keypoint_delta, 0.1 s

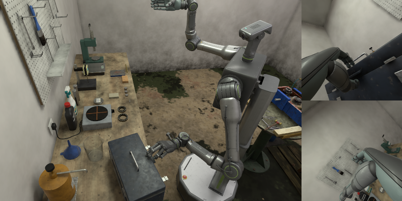R 76 298 1437, -71 4 -70, -70 -2 71, 114, tips 18 -13 147, 25 124 148, 5 125 149, -15 125 145, -33 123 122. L 46 971 674, -69 51 -52, 40 86 31, 52, tips 18 -21 148, 28 -90 149, 7 -91 149, -12 -48 79, -25 -46 71. Camera 1125, 3 62 78, 100 -5 0

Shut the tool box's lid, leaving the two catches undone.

R500500500500500500500500500 L522498511508514505495488495t500509500i500491500m500491500r500500501l500500500
